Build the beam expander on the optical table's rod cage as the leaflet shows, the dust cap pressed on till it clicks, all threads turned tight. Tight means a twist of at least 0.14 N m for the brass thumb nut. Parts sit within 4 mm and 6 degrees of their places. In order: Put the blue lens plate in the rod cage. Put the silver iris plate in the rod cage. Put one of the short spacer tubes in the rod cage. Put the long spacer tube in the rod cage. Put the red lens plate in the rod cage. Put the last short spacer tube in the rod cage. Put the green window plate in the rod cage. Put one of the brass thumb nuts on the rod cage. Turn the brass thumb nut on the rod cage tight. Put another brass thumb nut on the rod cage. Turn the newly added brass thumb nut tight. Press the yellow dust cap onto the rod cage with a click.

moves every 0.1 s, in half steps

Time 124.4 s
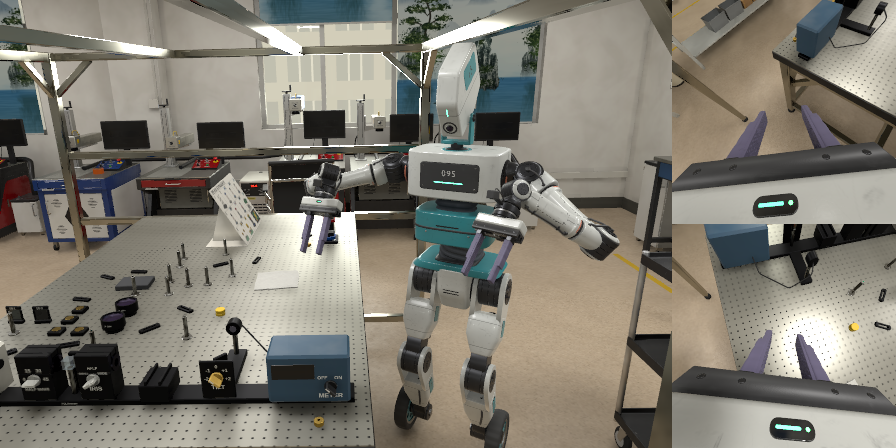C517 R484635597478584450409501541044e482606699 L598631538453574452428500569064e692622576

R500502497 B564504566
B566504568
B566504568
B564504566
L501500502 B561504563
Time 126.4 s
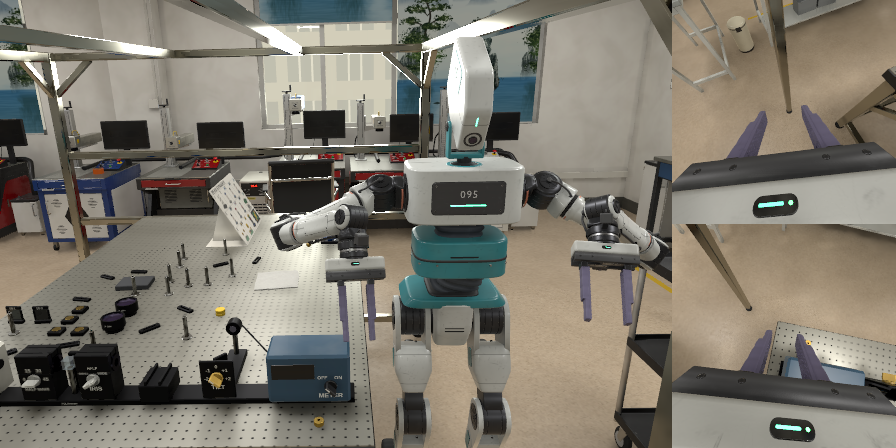C517 R515640477504588453400501495044e472606566 L649631480482574435404500527064e714622558

R444556484530504501500
R440556483531506502500
R440556483534504503500
R440558483533504501500
R450564488528504502500
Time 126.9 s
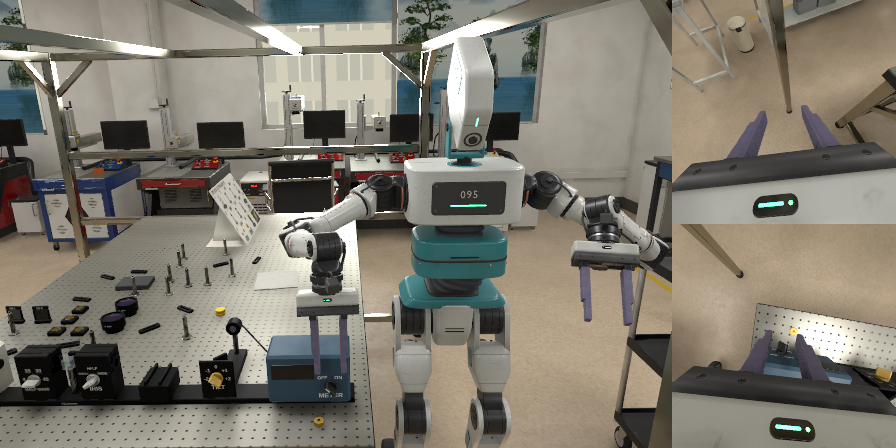C517 R499656472502599483400502499044e480607554 L649632479482574435404500527064e714622558

R462568493527504503500
R479568497521504503500
R493568501513502502500
R498556501
R499538498
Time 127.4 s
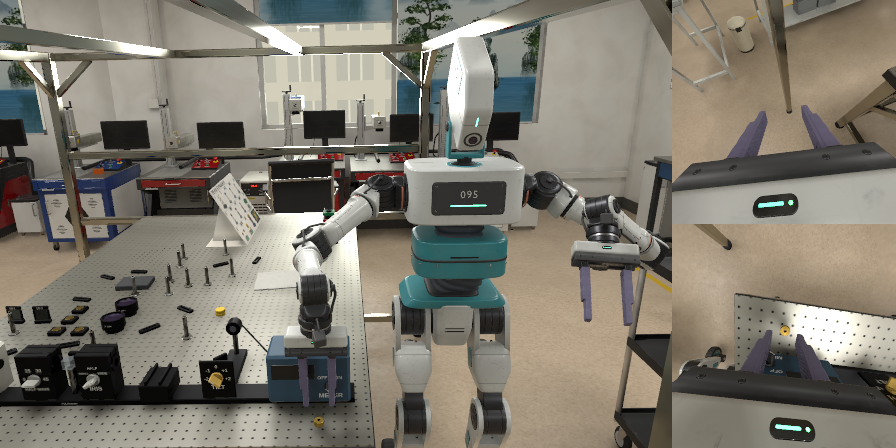C517 R494674471501600500400501501044e489610546 L649632479482574435404500527064e714622558

R499520498
hold
hold
R500500500
hold
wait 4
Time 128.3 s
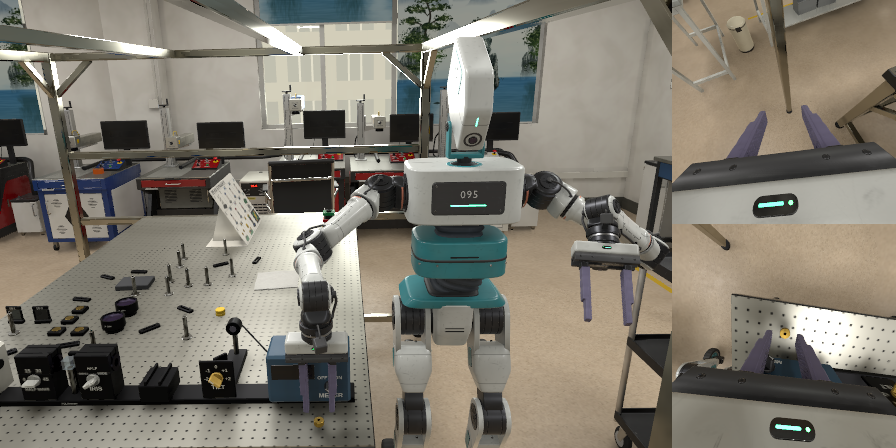C517 R494676471500600499400500501044e489611547 L649632479482574435404500527064e714622558

R500500503
hold
hold
hold
R498512501
R497524503
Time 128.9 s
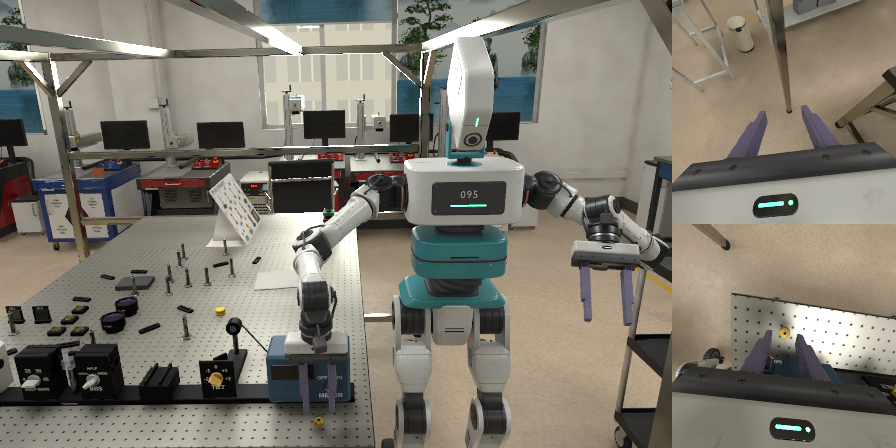C517 R494677472500600499400500501044e489611547 L649632479482574435404500527064e714622558

R497530503
R498530501
R499528498
R500524500
R500514500
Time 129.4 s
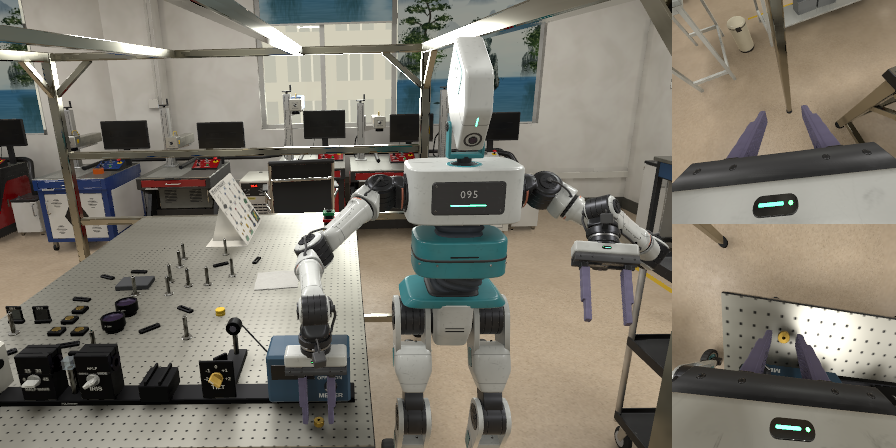C517 R493685472500600499400500501044e490614547 L649632479482574435404500527064e714622558

hold
hold
R502498499500500500460
R500498500500500500460
R500500500500500500460
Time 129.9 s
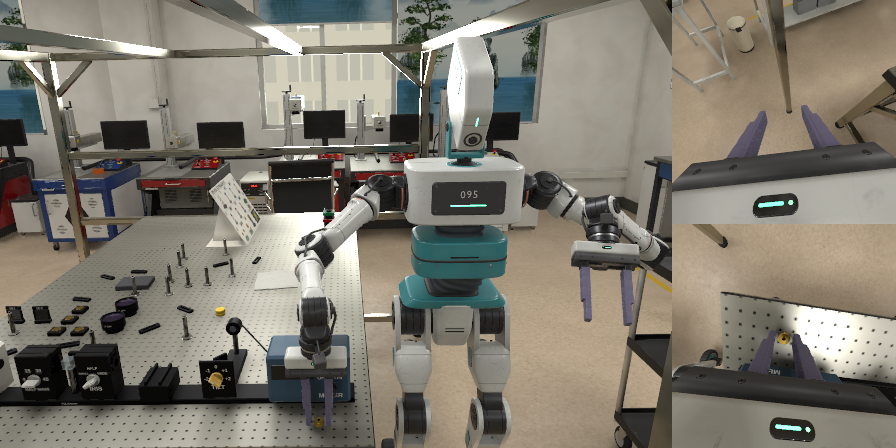C517 R493685472500600499400500501022e490614547 L649632479482574435404500527064e714622558

R500500500500500500468
hold
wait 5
R500482500
R502458499
R507436496500504500500
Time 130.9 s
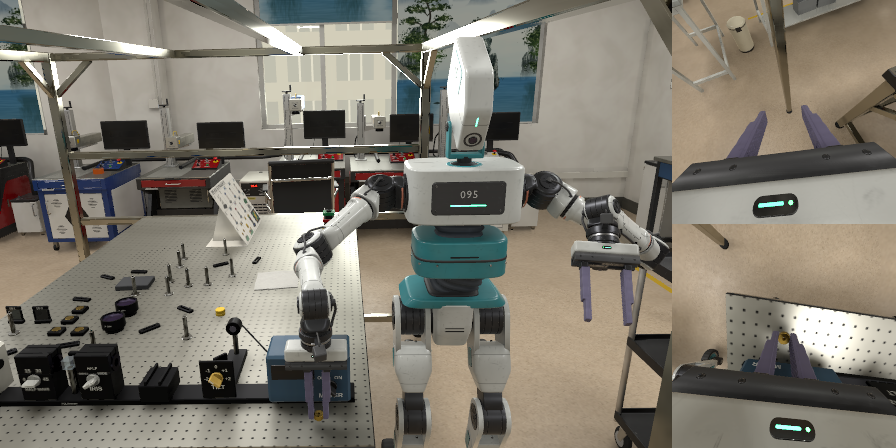C517 R494679472500600499400500501020e489612547 L649632479482574435404500527064e714622558

R515422493502510499500
R528416487503522500500
R542420485501532502500
R547430497500536500500
R547438512500536500500
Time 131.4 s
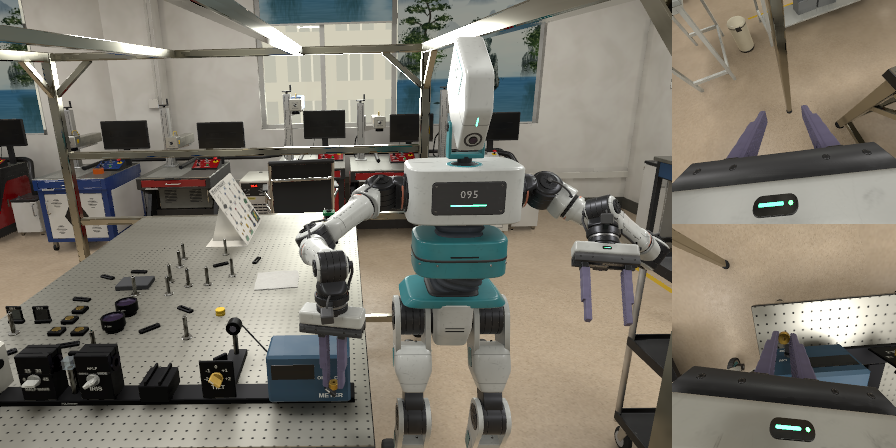C517 R504658470500600499404500527020e491605543 L649632479482574435404500527064e714622558

R548442525500536500500
R550444534502536499500e484476509
R552446540502536499500e478458508
R551446541502538499500e478454511
R551446541502538499500e484448506
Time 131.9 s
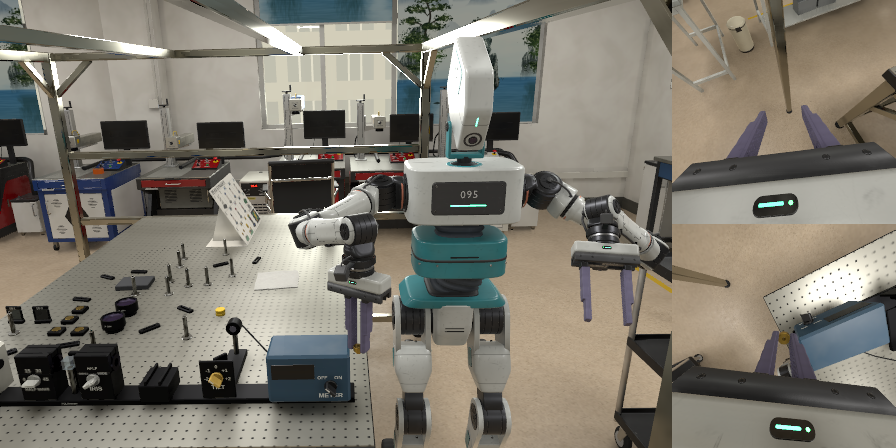C517 R517642480499600499419500559020e487597545 L649632479482574435404500527064e714622558

R551446541502536499500e488446505
R549448539500534497500e491448505 Le501498502
R547452536500534497500e495450504 Le501498502
R536464527503526497500e498456504
R523476517502516499500e500466503
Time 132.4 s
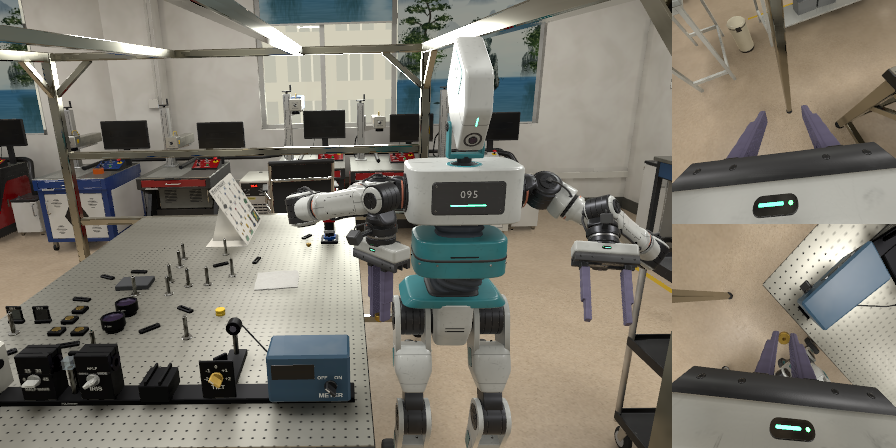C517 R529630489499600499439500579020e484583546 L649632479482574435404500527064e714621558

R512488508502508499500
hold
hold
hold
R500500500 B499500500
B495500500
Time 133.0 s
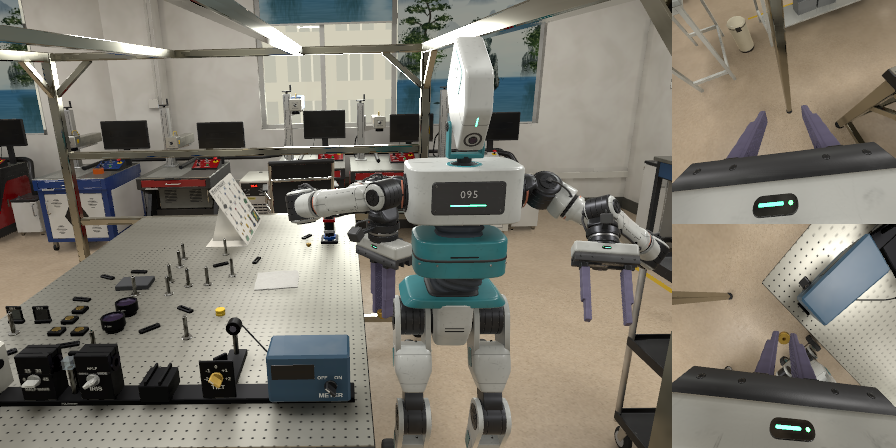C517 R530629490500600500441500581020e485581547 L649632480482574435404500527064e714621558

B486500500
B477500500
B467500500
B459500500
B452500500
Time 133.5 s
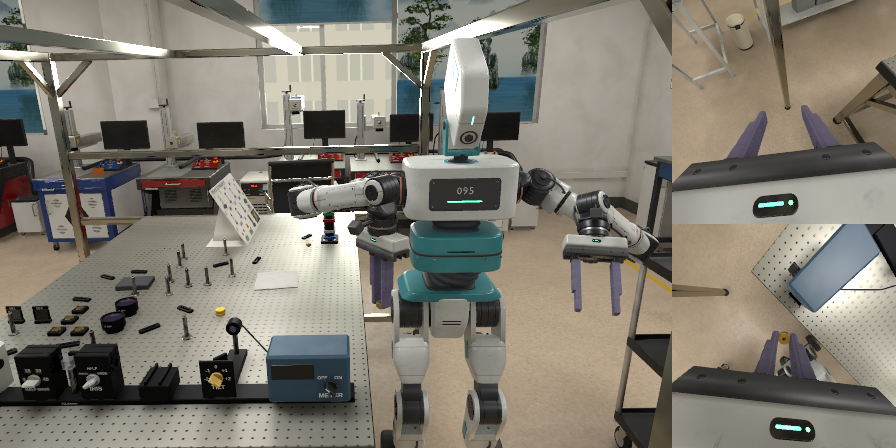C517 R530629504500600500441500581020e485582561 L649632494482574436404500527064e715621572

B446500500
B441500500
B437500500
B434500501
B433500501
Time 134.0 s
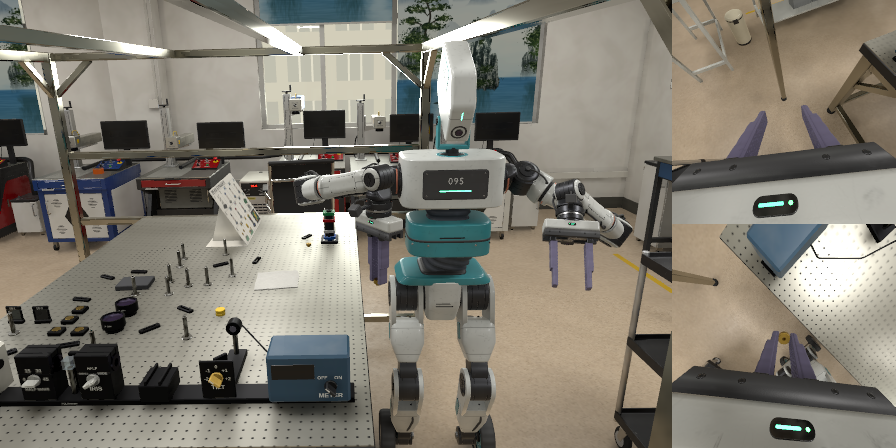C517 R531629538500600500441500581020e486582594 L650632527482574435404500527064e716621606

B433500500
B435500500
B438500500
B442500500
B447500500
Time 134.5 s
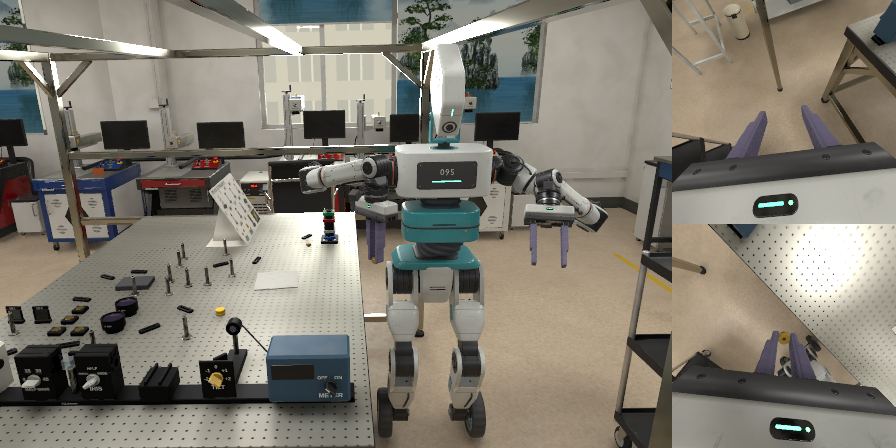C517 R532629573500600500441500581020e487582630 L651631563482574435404500527064e716621642

B453500500
B461500500
B470500500
B479500500
B488500500
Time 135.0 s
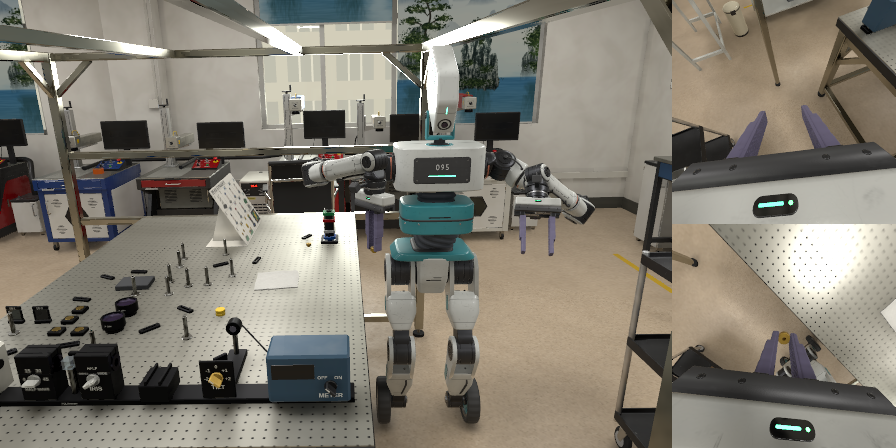C517 R533629594500600499441500581020e487582650 L651631583482574435404500527064e717621662

hold
B500500496
B501500490
B500500483
B499500477
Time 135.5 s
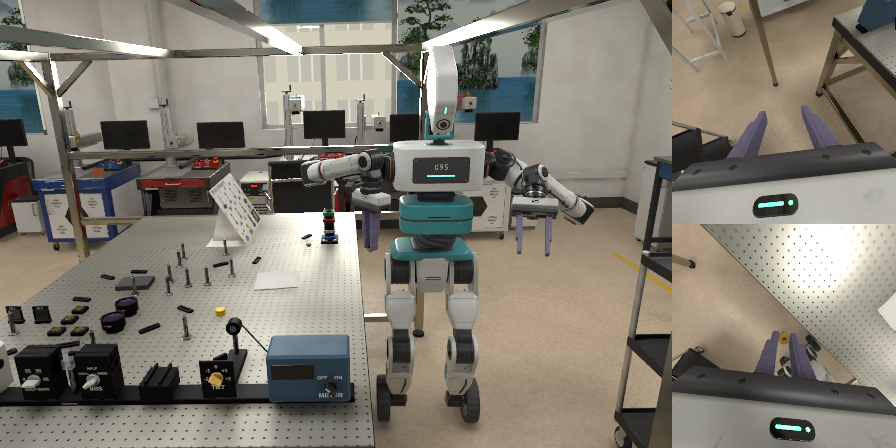C517 R529629596500600500443500582020e485581654 L648632582480574436405500530064e715621659

R498500501 B499500471
B500500465
L497500500 B500500460
B500500455
R498500501 B500500450
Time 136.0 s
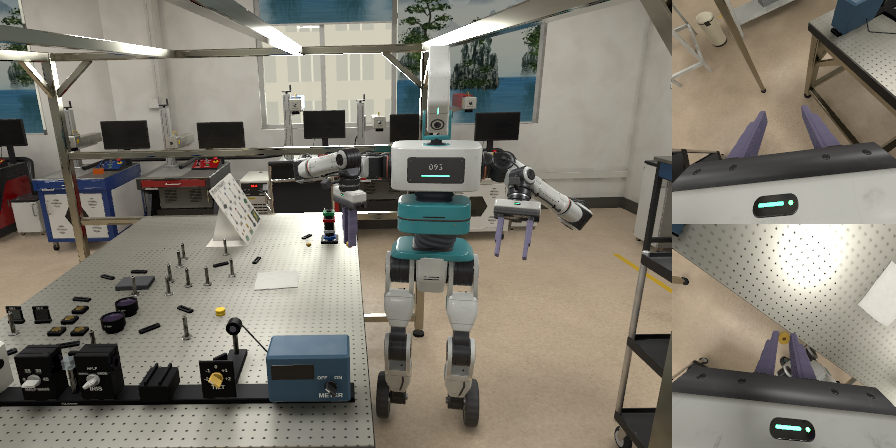C517 R512629608500600500455500589020e477582671 L628632577471574440410500543064e705622643

B500500445
B500500440
R500498500500502500500 B500500436
B500500432
R498500501 B500500429
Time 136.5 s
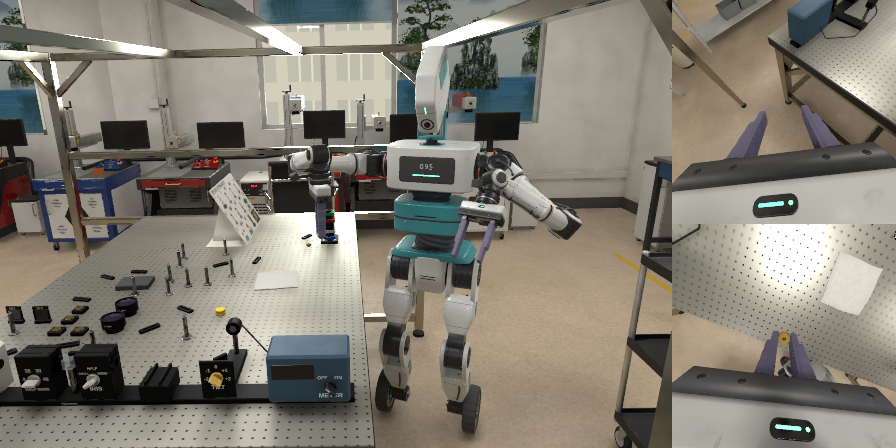C517 R489629632500600500479500598020e470582702 L594632575458574448422500563064e685622621

L497500500 B500500426
B500500424
B500500421
B500500419
B500500418
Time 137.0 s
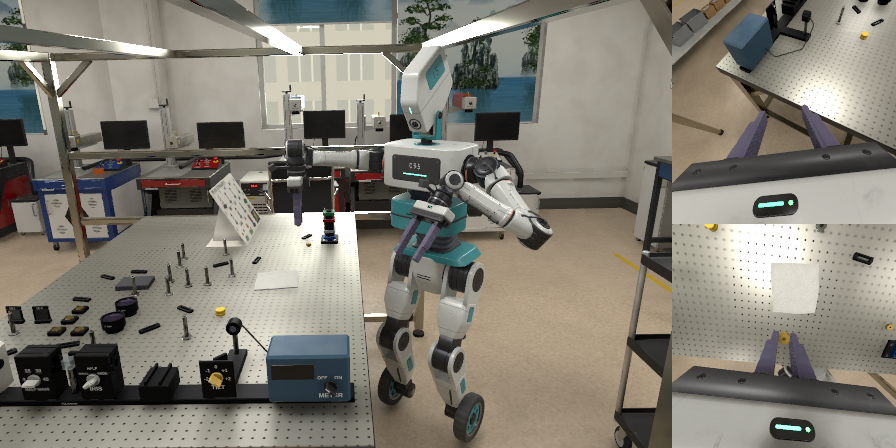C517 R468629669500600500509500600020e471582742 L551632584444574463445500583064e652622600

B500500418
B500500417
B500500417
B500500418
B500500419
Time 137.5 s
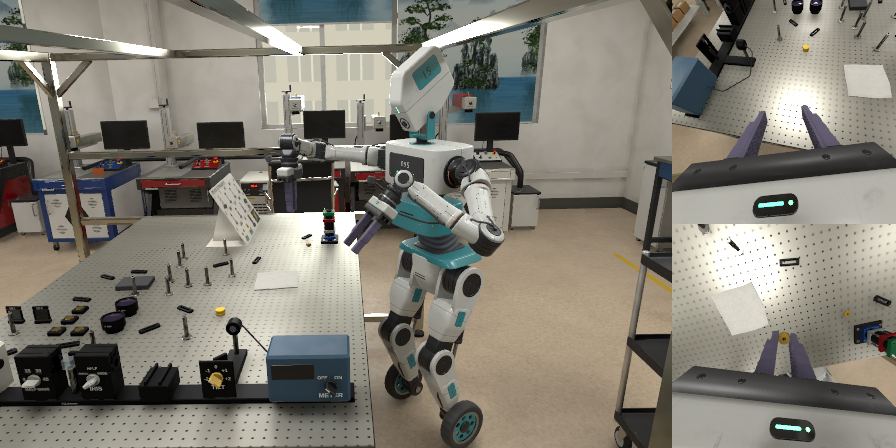C517 R459629714500600500540500592020e485582782 L511632606435574483474500597064e611622590

B500500420
B500500422
B500500424
B500500427
B500500430
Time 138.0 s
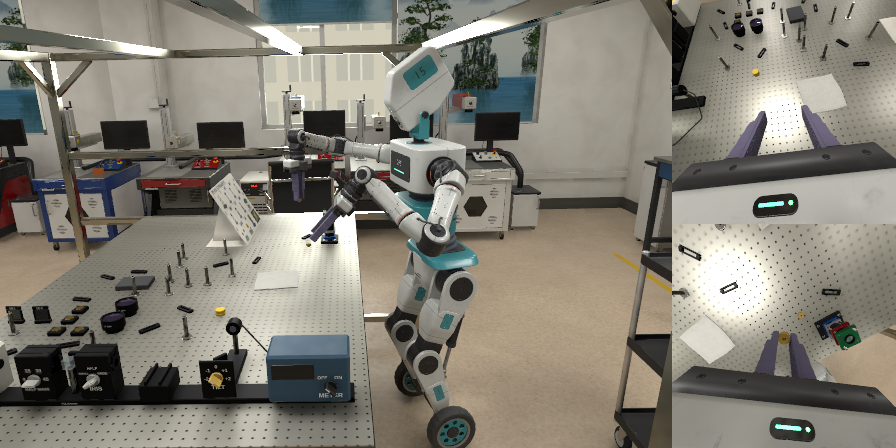C517 R464629756500600500565500576020e509582814 L482632638433574503504500600064e573622593

B500500434
B500500438
L502500499 B500500442
B500500446
B500500451
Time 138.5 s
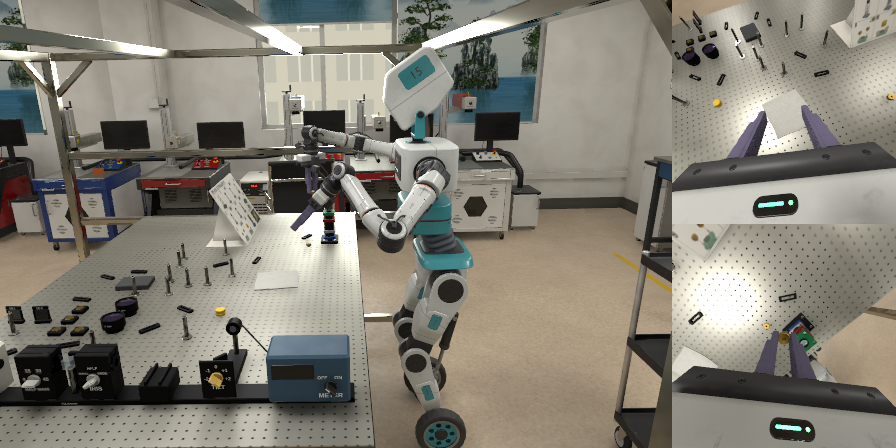C517 R477629787500600500581500558020e534582832 L466632668435574518527500596064e544622603

R500498497 B500500457
B500500462
L500500497 B500500468
B500500473
B500500479
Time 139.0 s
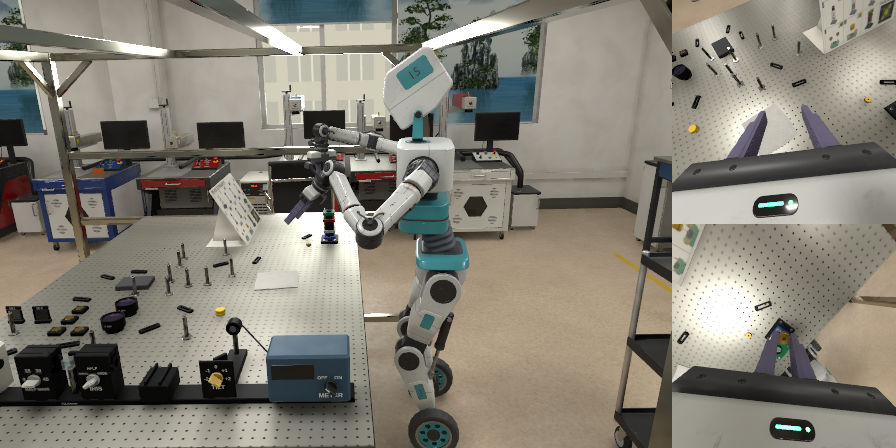C517 R488629803500600500589500546020e550582841 L461632687439574527540500591064e529622611

R499500498 B500500485
L500500497 B500500492
R499500498
hold
hold
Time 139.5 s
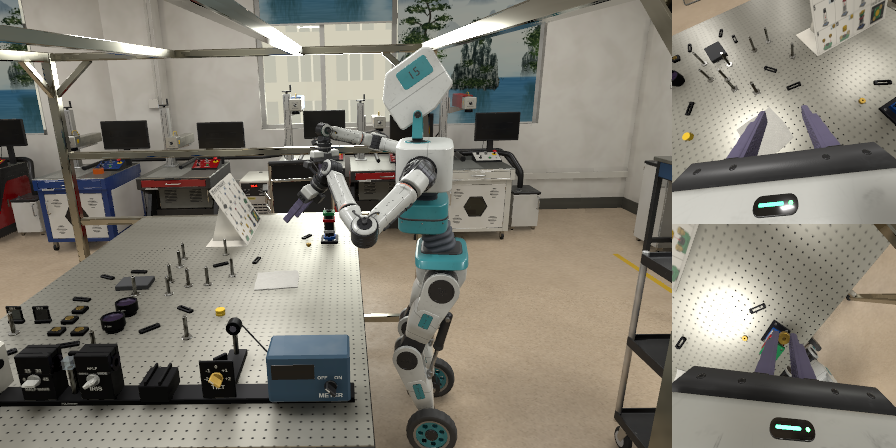C517 R490629806500600500590500544020e554582842 L460632691439574529543500590064e526621613

R500500500500498500500
hold
R500500500
hold
hold
R499500498500488500500
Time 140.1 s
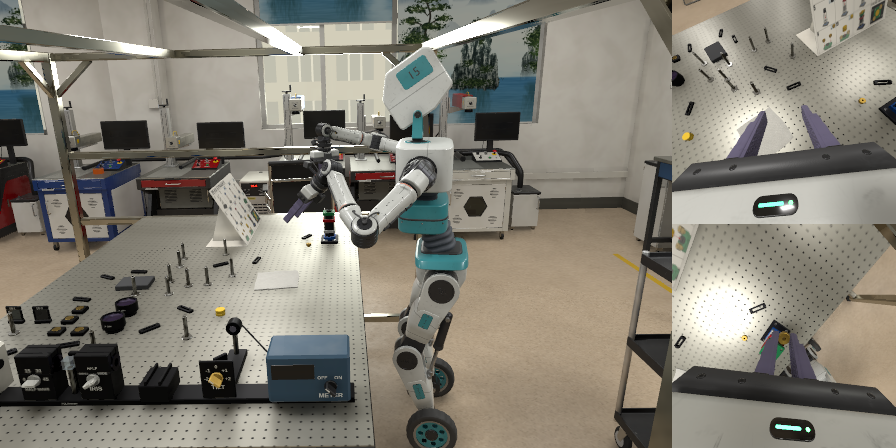C517 R490629807500600500589500546020e554582842 L460632691439574529543500590064e526621613

R500502497500472500500
R500504494500456500500
R499504493500442500500
R498504491500428500500
R499506490500418500500
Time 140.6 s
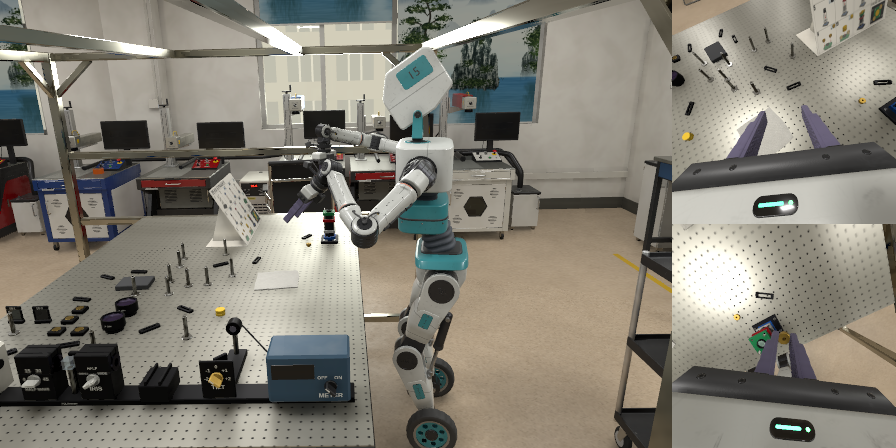C517 R490630805500600500552500585020e553582841 L460632691439574529543500590064e526621613

R499506490500412500500
R499506490500412500500
R499508490500412500500
R498508489498412501500
R498506489498412501500
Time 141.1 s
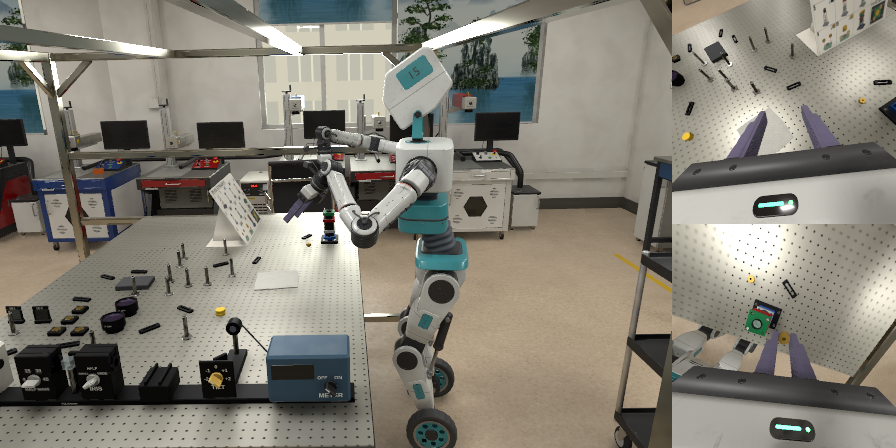C517 R490632802499600499471500596020e552584840 L460632691439574529543500590064e526621613

R499506490500412500500
R499506490500412500500
R499506490500412500500
R501506489500412500500e499496498
R501506489500412500500
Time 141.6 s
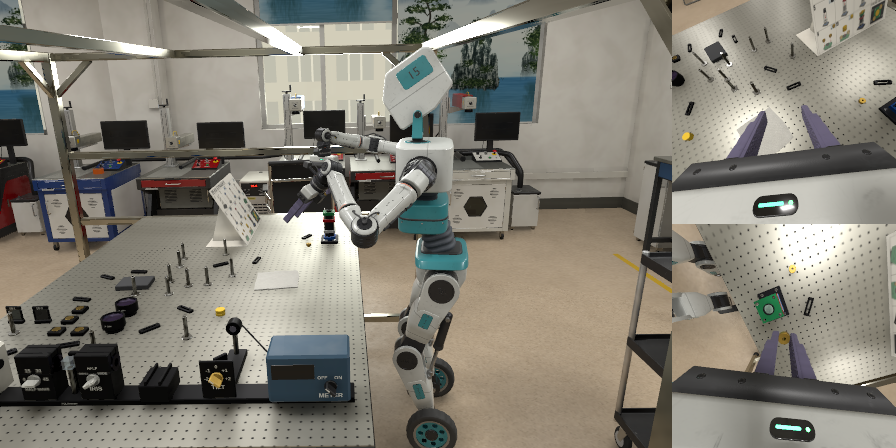C517 R490634799500600499409500541020e551585840 L460632691439574529543500590064e526621613

R498506489500412500500
R497508490500412500500
R498506491500412500500
R499506490500412500500
R501506489500412500500
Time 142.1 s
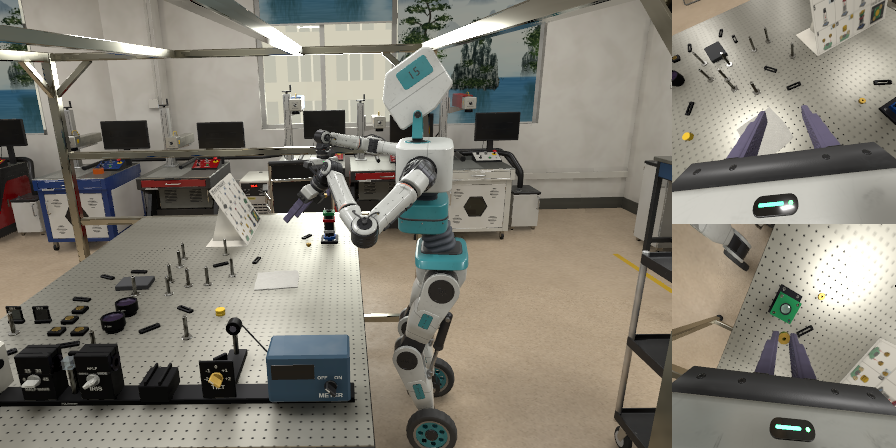C517 R489636796500600499409500458020e549586838 L460632691439574529543500590064e526621613

R499506490500412500500
R499506490500412500500
R499506490500412500500
R499506490500412500500
R499506490500412500500
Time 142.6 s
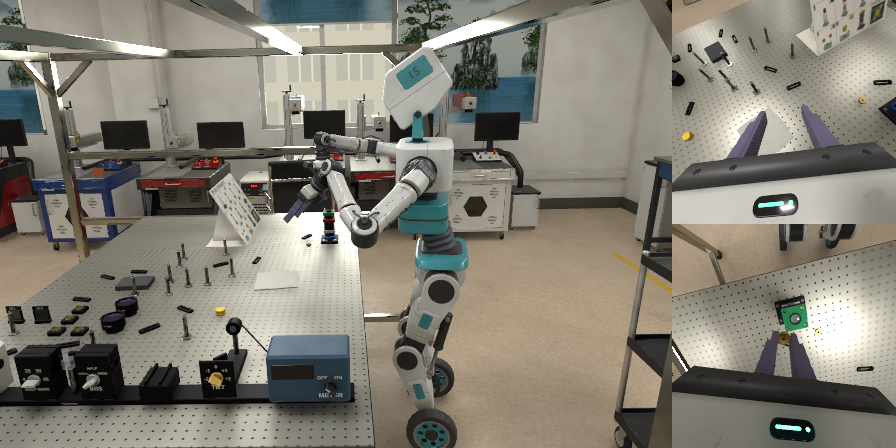C517 R489638793501600500471500404020e548587837 L460632691439574529543500590064e526621613

R499508490500412500500
R499508490501414502500
R498510491501426502500
R499516493500440500500
R500526497499466498500
